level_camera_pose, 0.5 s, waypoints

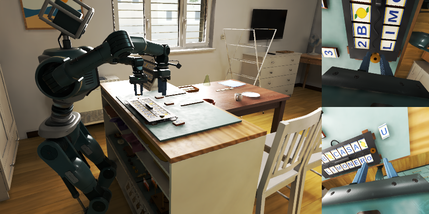R 5 340 1117, 0 100 0, 35 0 -94, 46. L -149 448 1433, -1 100 -1, -95 -1 -31, 27. Base. Camera 522, 0 36 93, 100 0 0
R501585529500600500535500406046 L463612608499600499405499469027 B500500500

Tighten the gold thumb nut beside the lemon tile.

R504610534501600500536499407046 L463612608499600499405499469015
